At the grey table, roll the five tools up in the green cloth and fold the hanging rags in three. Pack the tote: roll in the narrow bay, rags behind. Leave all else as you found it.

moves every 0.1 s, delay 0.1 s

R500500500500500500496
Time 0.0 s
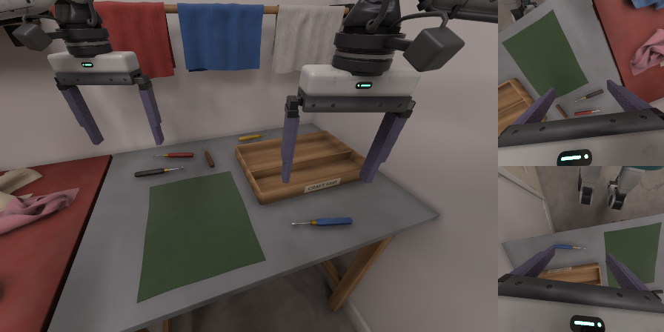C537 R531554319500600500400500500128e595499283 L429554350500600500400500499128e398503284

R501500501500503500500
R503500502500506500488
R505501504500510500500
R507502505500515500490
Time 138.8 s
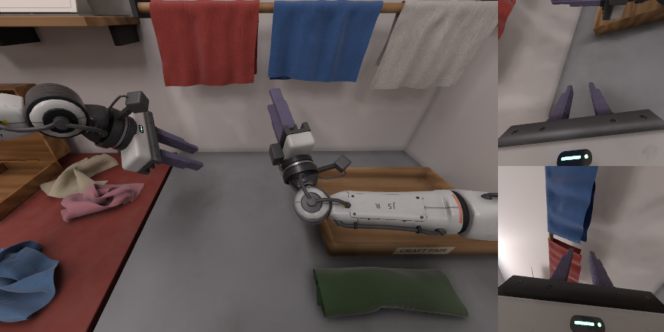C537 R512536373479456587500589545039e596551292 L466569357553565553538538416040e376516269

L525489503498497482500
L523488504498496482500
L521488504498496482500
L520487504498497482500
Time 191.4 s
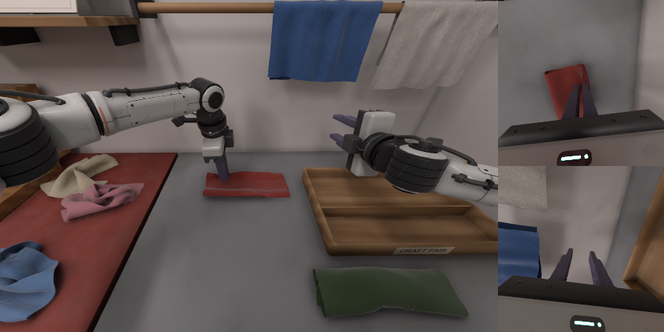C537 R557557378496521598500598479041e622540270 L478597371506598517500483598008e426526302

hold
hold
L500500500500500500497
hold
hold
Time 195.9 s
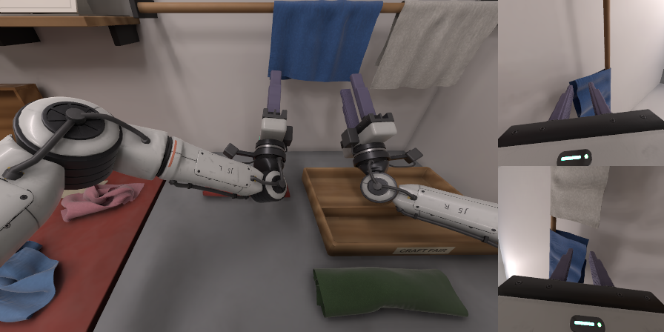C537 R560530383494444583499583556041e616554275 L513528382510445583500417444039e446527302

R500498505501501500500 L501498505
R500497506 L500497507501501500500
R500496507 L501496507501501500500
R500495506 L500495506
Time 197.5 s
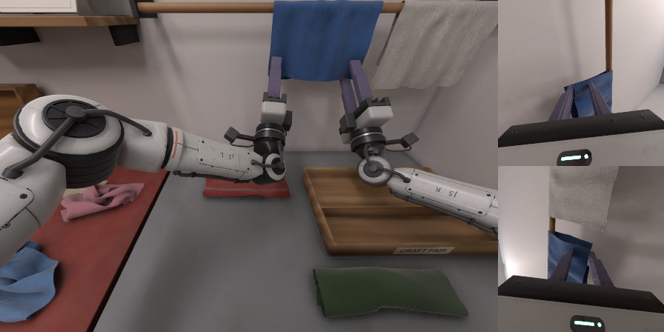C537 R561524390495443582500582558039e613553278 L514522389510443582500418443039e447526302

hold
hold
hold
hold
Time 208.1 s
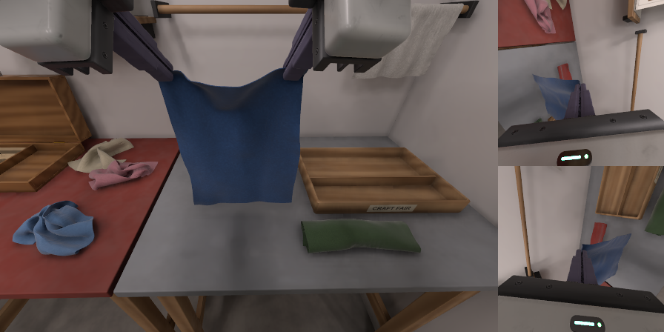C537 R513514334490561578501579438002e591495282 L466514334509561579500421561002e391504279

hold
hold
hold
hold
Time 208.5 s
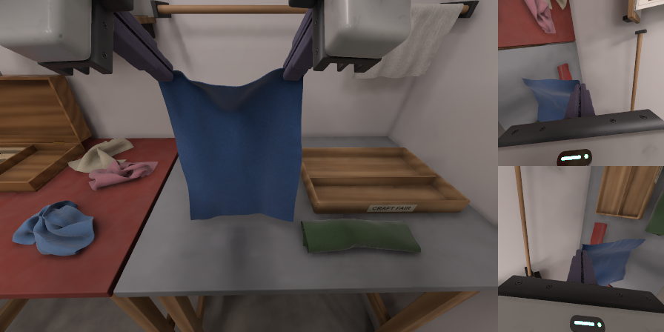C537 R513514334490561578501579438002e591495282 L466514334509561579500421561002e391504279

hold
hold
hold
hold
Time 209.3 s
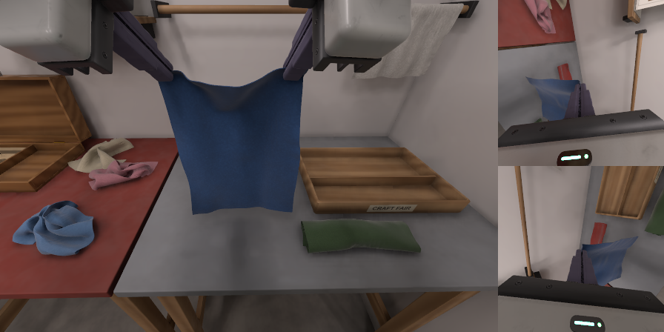C537 R513514334490561578501579438002e591495282 L466514334509561579500421561002e391504279

hold
hold
hold
hold
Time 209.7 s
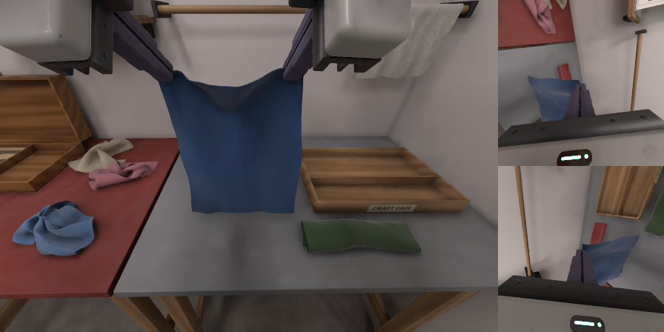C537 R513514334490561578501579438002e591495282 L466514334509561579500421561002e391504279

hold
hold
hold
hold
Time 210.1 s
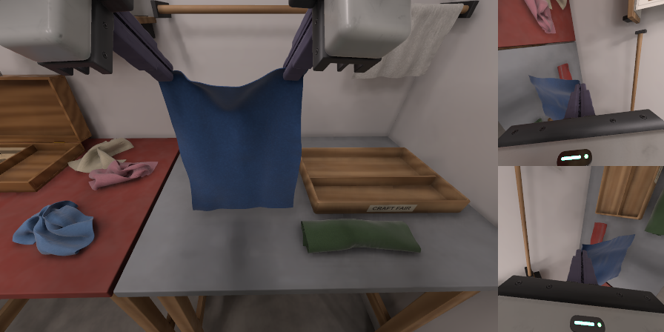C537 R513514334490561578501579438002e591495282 L466514334509561579500421561002e391504279

hold
hold
hold
hold
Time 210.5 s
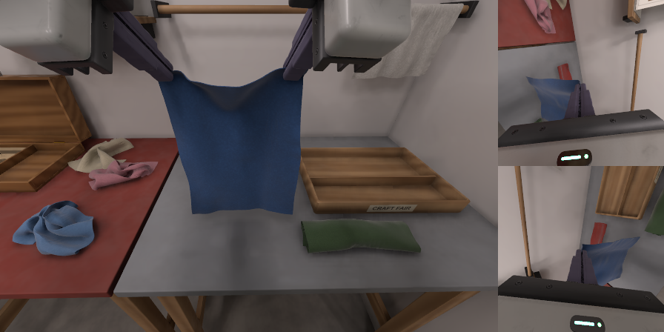C537 R513514334490561578501579438002e591495282 L466514334509561579500421561002e391504279

hold
hold
hold
hold
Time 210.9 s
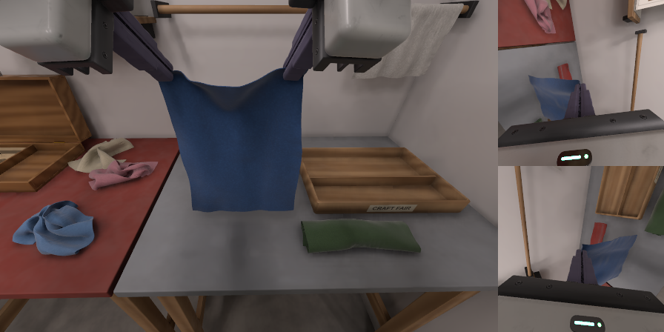C537 R513514334490561578501579438002e591495282 L466514334509561579500421561002e391504279

hold
hold
hold
hold
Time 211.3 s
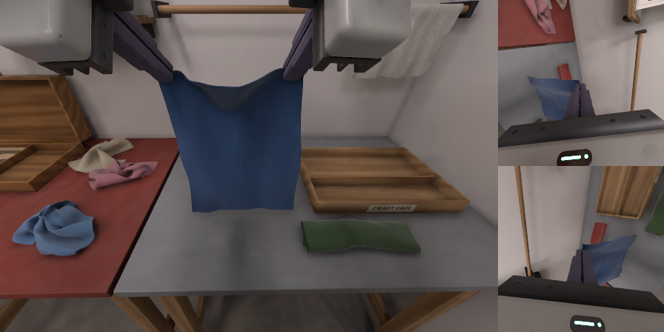C537 R513514334490561578501579438002e591495282 L466514334509561579500421561002e391504279

hold
hold
hold
hold
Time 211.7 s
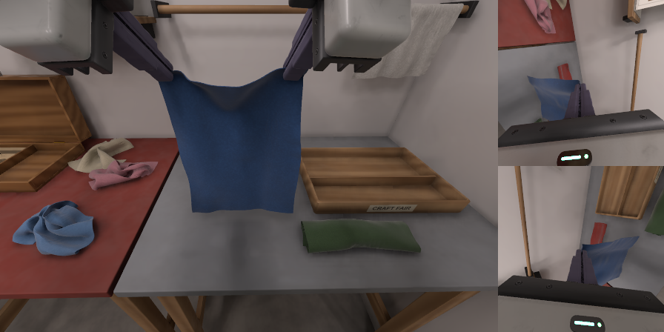C537 R513514334490561578501579438002e591495282 L466514334509561579500421561002e391504279

hold
hold
hold
hold
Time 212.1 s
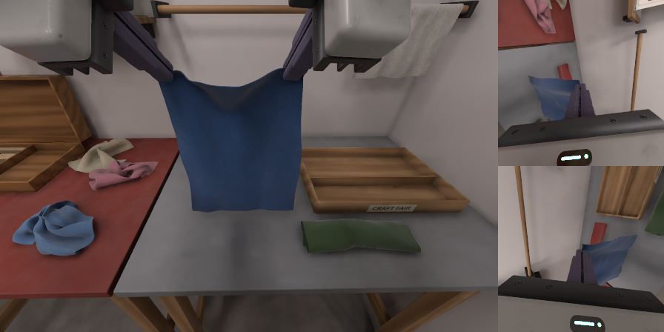C537 R513514334490561578501579438002e591495282 L466514334509561579500421561002e391504279

hold
hold
hold
hold
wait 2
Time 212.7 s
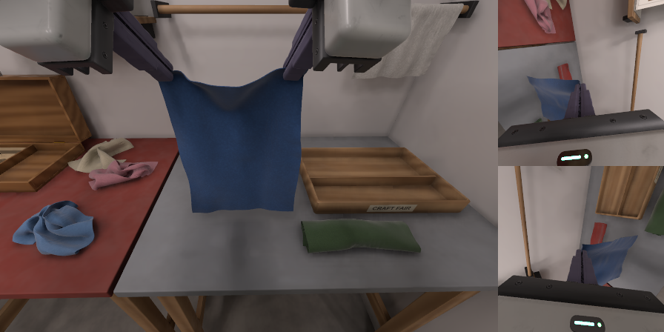C537 R513514334490561578501579438002e591495282 L466514334509561579500421561002e391504279

hold
hold
hold
hold
hold
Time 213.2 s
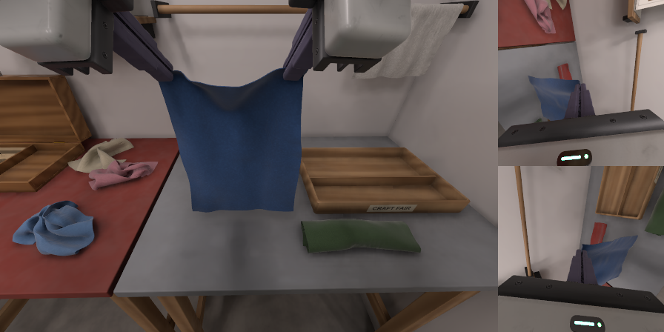C537 R513514334490561578501579438002e591495282 L466514334509561579500421561002e391504279

hold
R500501498499500500500 L499501498499500500500
R499502495497501500500 L498501495497499500500
R499502492496501499500 L497502492496499501500
R499502490496501499500 L497503490496499501500
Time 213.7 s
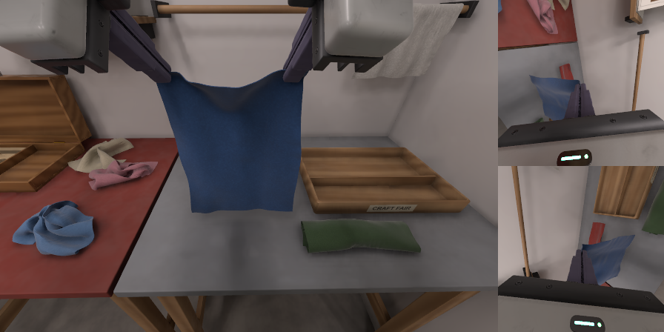C537 R513515332491564577500577436002e591495282 L465515332508563577500423563002e391504279

R498504489496501500500 L497503489496499500500
R498504489496501500500 L496504489495500500500e497494493
R498504490495500499500 L496504490495500501500e496492491
R498504490495500500500 L497504490495500500500e497493492
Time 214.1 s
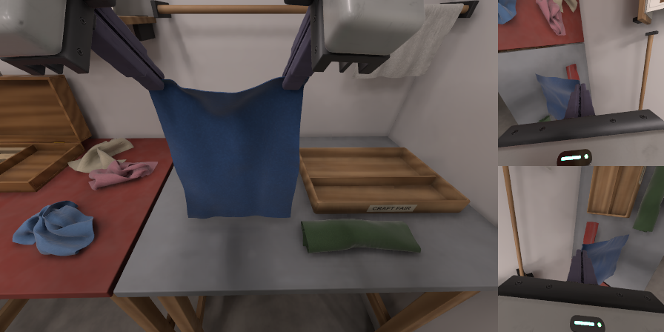C537 R512516328493568573500573432002e589493282 L463516328507568573500427568002e391502277

R499505490496500500500e499496497 L497505490496499500500e497495493
R498505490497500500500e500494495 L497505490496499500500e497495493
R498504491497500500500e500494495 L498504490497500500500e497495493
R498504493497500500500e500494495 L499504492497500500500e497496494
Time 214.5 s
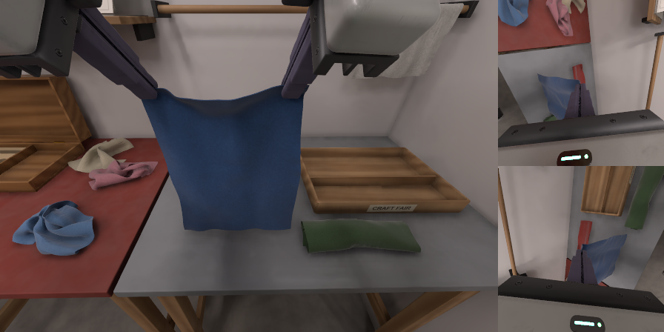C537 R511518323493572569500569428002e588492281 L462518323506572569499431572002e389499274

R499504495498500500500 L499504494
R499503496 L499503496498500500500
R499501498499500500500
hold
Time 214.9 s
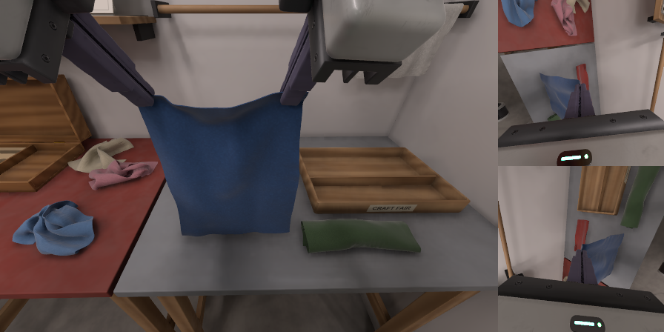C537 R511520321493574567500567426002e588490280 L462519321506574567499433574002e388498272

R500500500
hold
hold
hold
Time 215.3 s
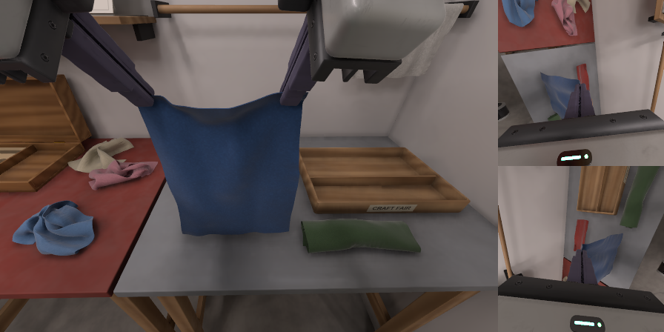C537 R511519321493574567500567426002e588490280 L462520321506574567499433574002e388499272

R500504502 L500504502
R500508504499500500500 L500508504
R500511508 L500511508499500500500
R500512511498500500500 L500512511498500500500
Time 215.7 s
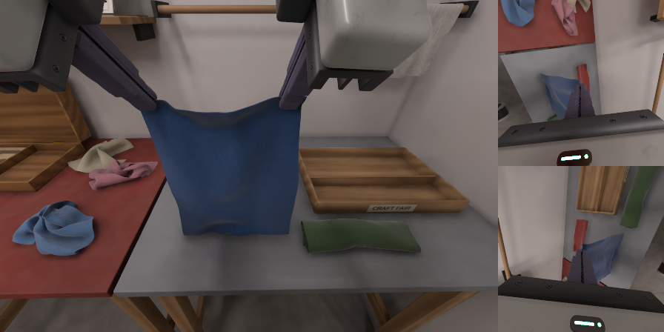C537 R511522322493575566500566425002e588491281 L462522322506574567499433575002e388499273

R500511514 L500510514
R500508517499500500500 L500508516499500500500
R500506517499500500500 L500506517499500500500
R500507517 L500507517
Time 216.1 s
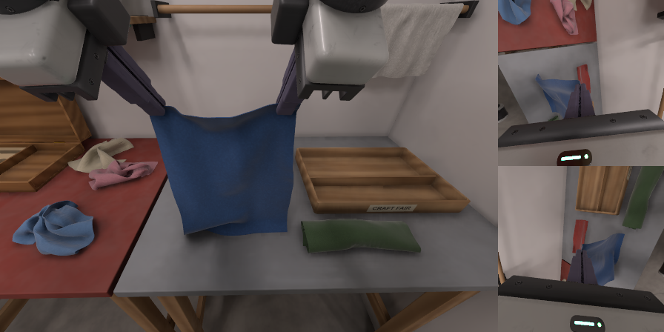C537 R511526329493576565500565424002e588494283 L462526329506576565499435576002e388502275

R500509516499500500500 L500508516499500500500
R500510515 L500510515
R500511514499500500500 L500511514499500500500
R500510513499500500500 L500511512
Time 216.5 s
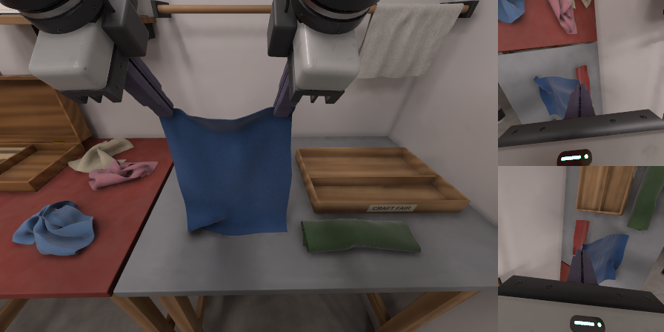C537 R511531337493577563500563423002e588498286 L462531336506577563499437577002e389506278

R500507507 L500507508499500500500
R500502502
hold
hold
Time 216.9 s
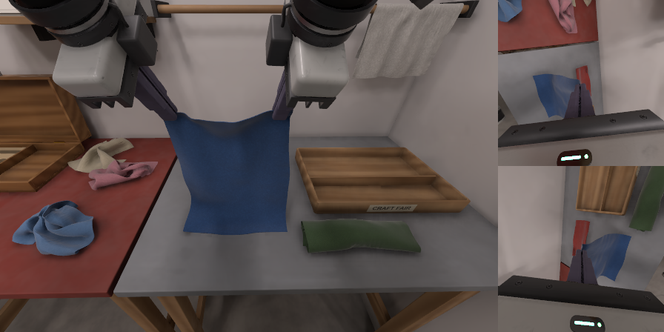C537 R511532339493577563501563422002e588499287 L462532339506578562499437578002e390507279

R500505506499500500500e500500500 L500505505
R500511511498500500500 L500510511499500500500
R500513514 L500513514498501500500e500505503
R500513513499500500500 L500513514e501504503
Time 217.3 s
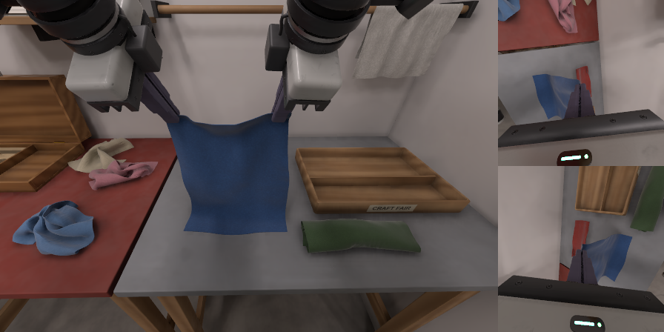C537 R511535342493579561501562421002e587500287 L462535342506579562500438579002e390508280

R500512512498500500500 L499512513499500500500
R499512513 L500512513
R500513514499500500500 L500513513498500500500
R500513513499500500500 L500513513
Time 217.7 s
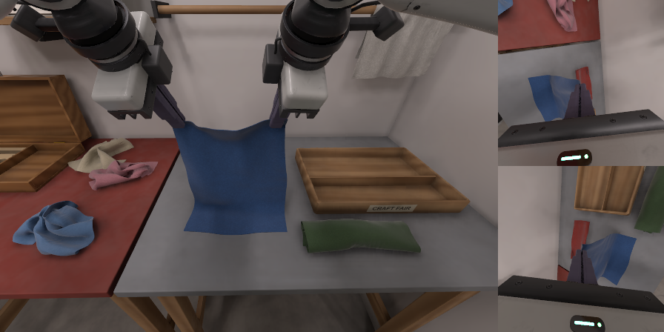C537 R511541348493580560501560420002e587503290 L462541348506580560500440580002e390510282

R500513512498500500500 L500513513499500499500
R500513513 L500513512499500500500
R500513513499500501500 L500513512498500500500
R500513512499500501500 L500513513
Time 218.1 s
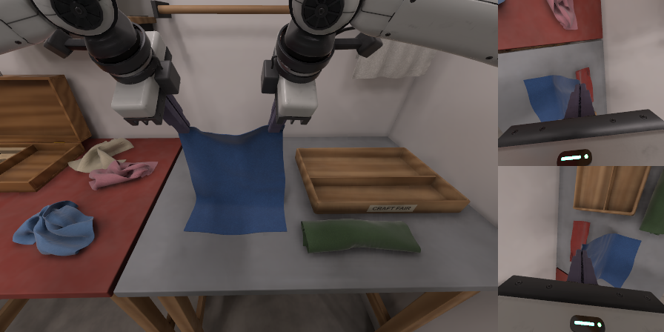C537 R511547353493581558500558419002e586507292 L462547353507581558500442581002e391513284

R500513512498500500500 L500513513499500500500
R499513513 L500513513499500500500
R500513513499500500500 L500513512
R500513513 L500512512499500500500
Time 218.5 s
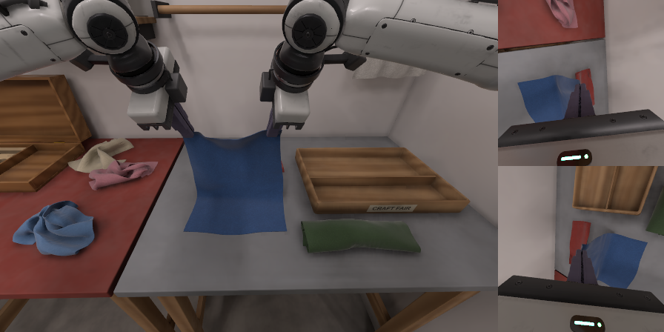C537 R511553359493582556500556417002e584510294 L462553359507582556500444583002e393516286

R500512512499500500500 L500513513499500500500
R500513513 L500513513499500500500
R500513513499500500500 L500513513499500500500
R500513513 L500512513499500500500e505502504
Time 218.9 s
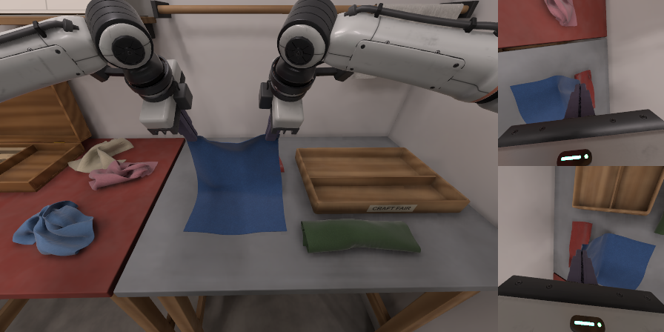C537 R511559365493583555500555416002e583514296 L462559365507583555500445584002e395519288

R500513513499500500500 L500512513499500500500
R500512512499500500500 L500512512499500500500
R499512512499500500500 L500513512499500500500
R500513513499500500500e494504503 L500513513
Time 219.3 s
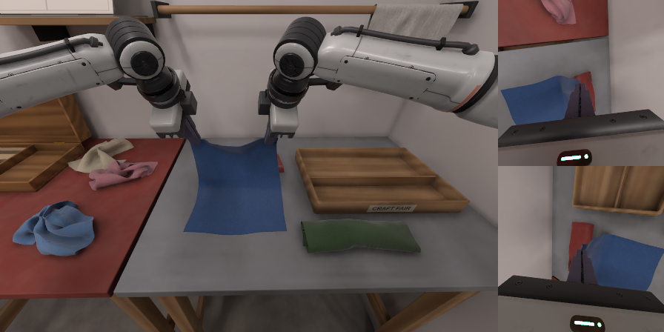C537 R511564370493584553500553415002e580517298 L462564370506584553500447585002e397521291

R500513513 L500513513499500500500
R500512513499500500500 L500513513
R500511511 L500511511
R500510510 L500510510500500500500
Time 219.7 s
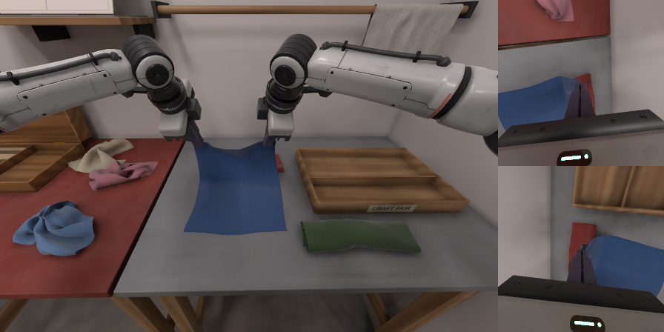C537 R511570377493585552500552414002e577520299 L462570376506585552500448585002e401524293

R500508508 L500508507
R500506506 L500505506499500500500
R500503502499500500500 L500502503
hold
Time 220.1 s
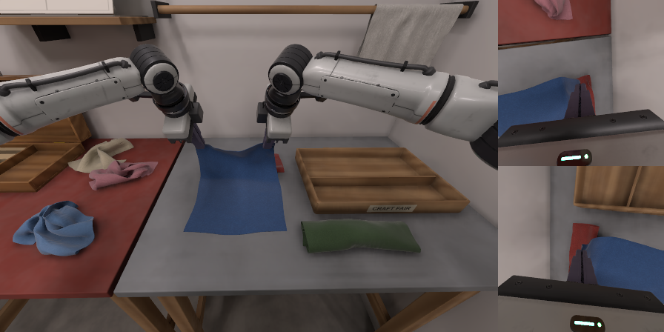C537 R511573379493585552501552415002e576522300 L462573379506586551500449586002e402525294

hold
R500499500
R500500500
R500502498501500501500 L500503498501500500500
R500505496502499501500 L500505495502500499500
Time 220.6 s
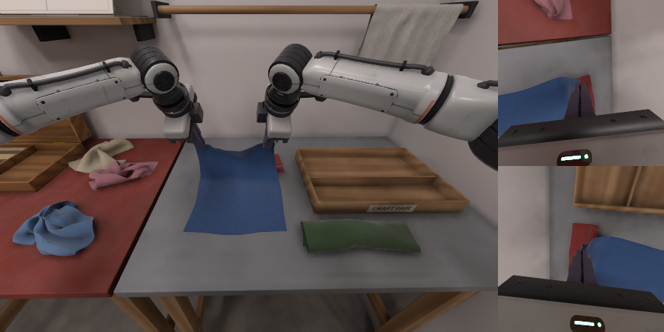C537 R510573379493586551500551414002e575522300 L462573379506585551500448586002e402525294

R501508493503499500500 L499508493503500499500
R501510491504500500500 L499510492503500500500
R501510491504500500500 L500510491504500500500
R500510491503500500500 L500509490504500500500
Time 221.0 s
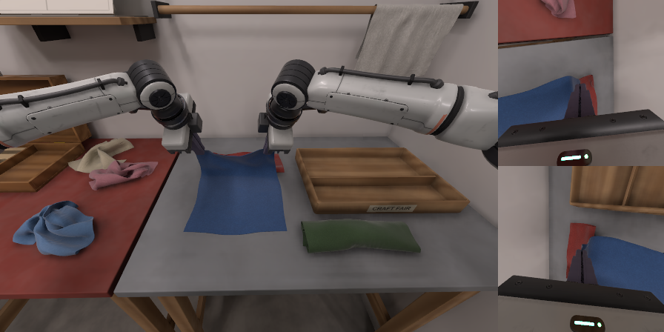C537 R511577376492582556500556417002e580524299 L462577376507583556500444583002e398527293

R500510490503500500500 L500510490503500500500
R500509490503500500500 L500510490503500500500
R500509490503500500500 L500510490503500500500
R500509490503500500500 L499509490503500500500e494502496
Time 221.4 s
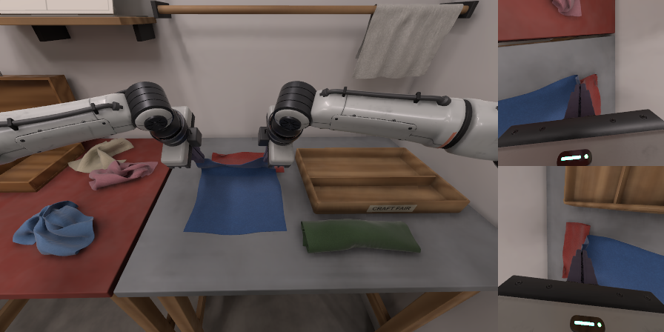C537 R511581372492579560501560420002e583525299 L462581371507579560499440580002e394530290

R500510490504500500500 L500509489503500500500e493500495
R500510490504500500500e506501498 L500509489503500500500e494504495
R500509490503500500500 L500510490503500500500e494505496
R500508490503500500500 L500510490504500500500e496505497
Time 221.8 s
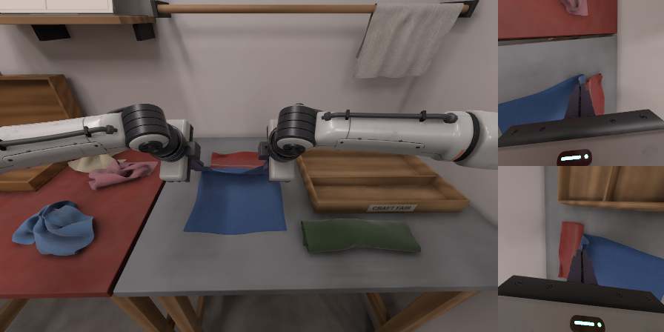C537 R511585367492576565501565424002e586527298 L461585367507576564499436577002e391531288

R500510490503500500500 L500510490504500500500e496506497
R500510491504500500500 L500510490504500500500e496507497
R501510491504500500500 L500510491504500500500e496508497
R501510491503500500500e503504499 L500510491503500500500e496509497
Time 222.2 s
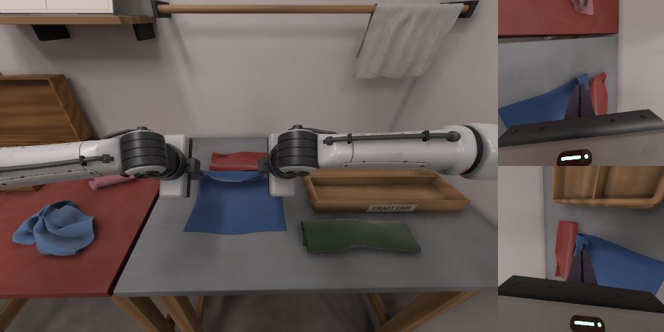C537 R511589363492572569501569428002e588528297 L462589362507572569499431572002e388534286

R500511491503500500500e502506500 L500511491503500500500
R499511491503500500500 L500511492503500500500
R500511493502500500500 L500510493502500500500
R500509494502500500500 L500509494502500500500
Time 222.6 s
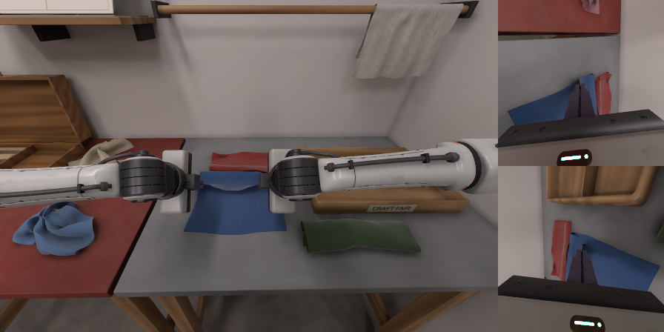C537 R511595359492569572500572431002e589532297 L462594358507569572499428569002e387538285

R500507496 L500508496
R500505497 L500506497
R500503498
hold
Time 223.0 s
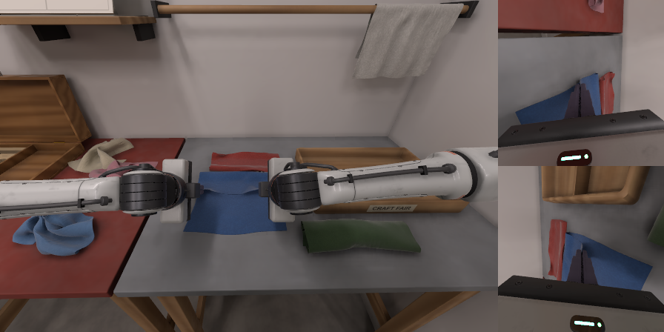C537 R511597357492568573500573432002e589534297 L462597357507568573499427568002e386540285

hold
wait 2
R500500499 L500500498
R500500497 L500500496
R500500495 L500500495
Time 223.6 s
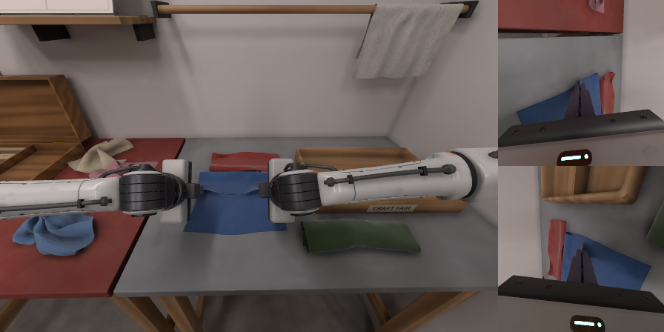C537 R511597357492568573500573432002e589534297 L462597357507568573499427568002e386540285

R500500496500501499510 L500499496500500501510
R500499499 L500498498
R500497502500500500500 L501497501
hold
